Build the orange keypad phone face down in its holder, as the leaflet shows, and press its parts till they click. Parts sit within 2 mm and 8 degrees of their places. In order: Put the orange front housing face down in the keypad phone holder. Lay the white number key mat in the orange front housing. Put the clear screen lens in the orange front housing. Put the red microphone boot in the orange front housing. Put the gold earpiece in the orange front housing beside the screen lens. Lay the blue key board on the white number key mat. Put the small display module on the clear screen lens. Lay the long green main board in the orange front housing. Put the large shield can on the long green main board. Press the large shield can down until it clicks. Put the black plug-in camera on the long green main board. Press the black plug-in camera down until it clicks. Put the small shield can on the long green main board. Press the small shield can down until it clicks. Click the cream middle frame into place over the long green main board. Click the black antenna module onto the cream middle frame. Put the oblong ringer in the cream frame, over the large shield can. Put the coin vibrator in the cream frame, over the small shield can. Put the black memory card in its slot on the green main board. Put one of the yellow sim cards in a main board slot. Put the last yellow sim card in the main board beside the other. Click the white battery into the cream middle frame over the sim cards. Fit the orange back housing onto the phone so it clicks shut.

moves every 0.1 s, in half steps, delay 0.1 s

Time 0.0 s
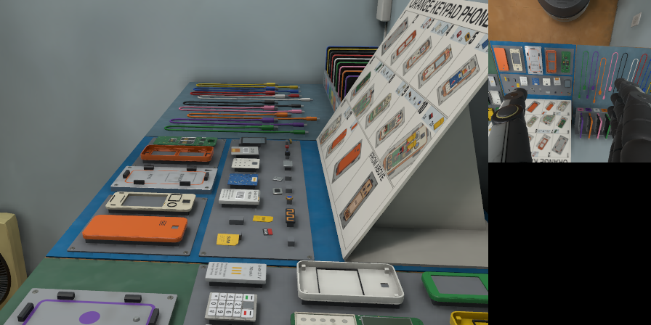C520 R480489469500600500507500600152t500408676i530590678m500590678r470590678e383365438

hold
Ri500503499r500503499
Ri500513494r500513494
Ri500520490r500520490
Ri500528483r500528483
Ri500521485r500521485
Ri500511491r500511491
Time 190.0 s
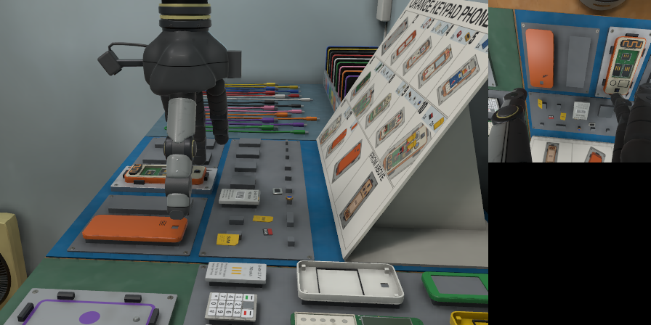C520 R484556395499600496504504600152t500407676i530622659m500590678r470625657e405401402

R543498451
R543500451496498499500
R542498449
R542498449
R542498449496500499500
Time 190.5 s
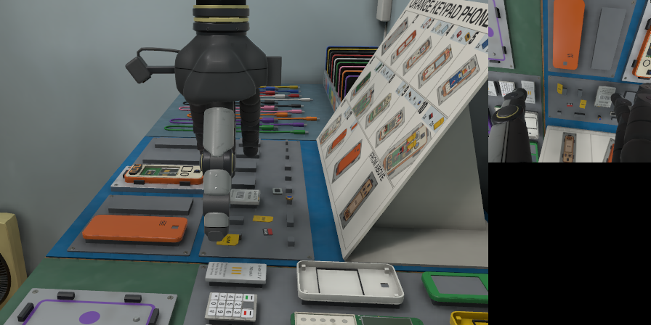C520 R495556382500600494503506600152t500407676i530622659m500590678r470625657e408410398

R542498449
R540498456
R531498462498498499500
R520500474
R513498486
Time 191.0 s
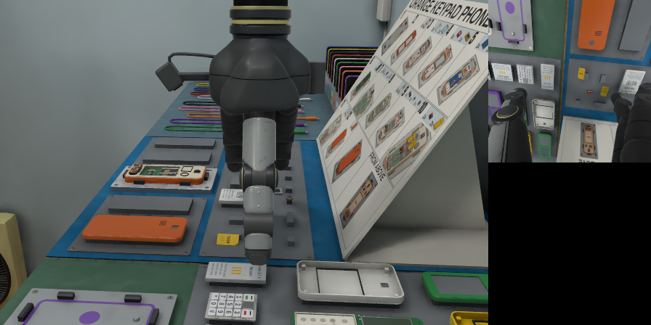C520 R505556370500600492502508600152t500407676i530622659m500590678r470625657e411420394

R506500492
R503500495
R501500498
hold
R500500500
hold
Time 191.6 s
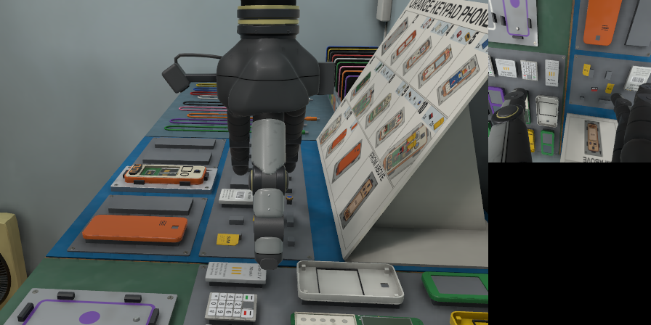C520 R506556369500600492502508600152t500407676i530622659m500590678r470625657e412421394

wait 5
R500518500
R502534499
R502540501
R502526501498498501500
R500516500
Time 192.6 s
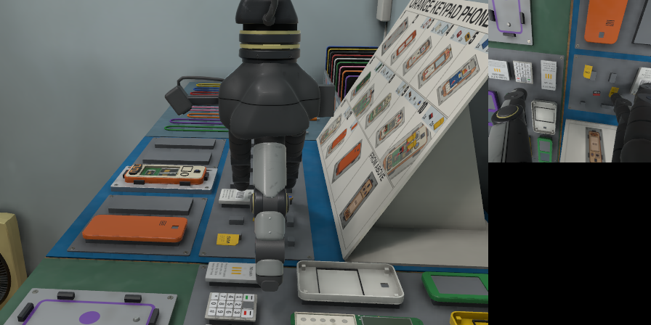C520 R506562369500600492502508600152t500407676i530622659m500590678r470625657e413425394

R500510500
hold
R500500500
hold
hold
hold
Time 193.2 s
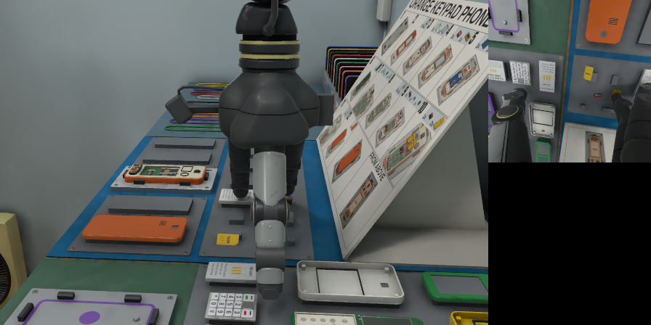C520 R506563369500600491501509600152t500407676i530622659m500591678r470625657e414427394

hold
R501502502500502500500
R499502504500506500500m500499500
R496502509500510500500
R493500512500512500500
R493500512500514500500
R494502510498512501500
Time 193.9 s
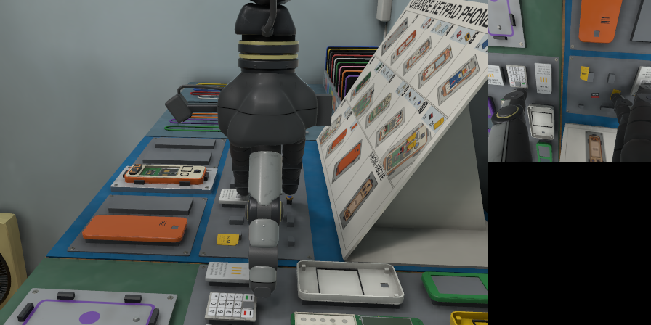C520 R505564371499600492508508599152t500407676i530622659m500590678r470625657e414425396

R498502507498508501500
R499502504
hold
hold
R500498500
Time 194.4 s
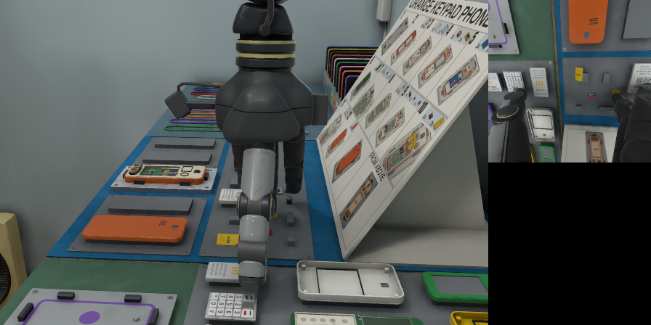C520 R505564372499600492513508599152t500407676i530622659m500591678r470625657e415425397

R500492500m500499501
R500486500
R499480502
R500478500
R500478500m500501500
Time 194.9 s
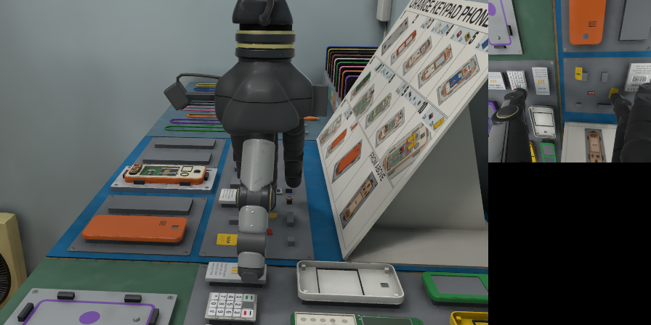C520 R505560372499600491513509599152t500407676i530622659m500590679r470625657e414422397

R500478500
R501480502500498500500
R500484500
R500490500m500499500
hold
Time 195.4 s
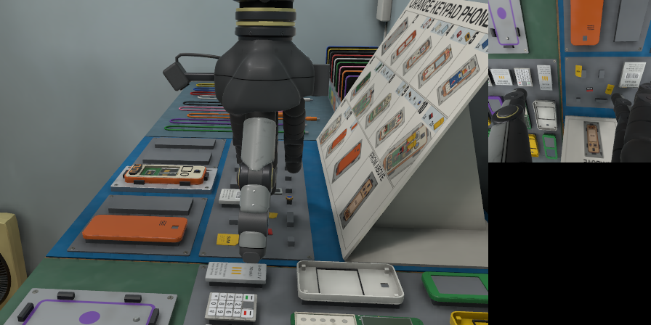C520 R505556372499600491512509599152t500407676i530622659m500591678r470625657e413420397

hold
hold
R501500496500498500500
R502498493500496500500
R504498491500496500500
R504500491500496500500
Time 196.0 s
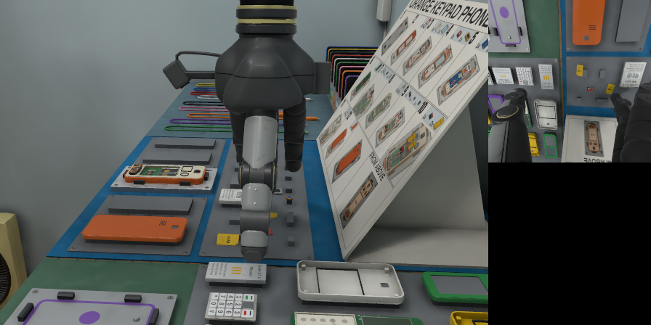C520 R505556371499600491511509599152t500407676i530622659m500590678r470625657e413420397

R504500491498496501500
R502500491498494501500
R502498491
R503500489500496500500
R504500491500494500500
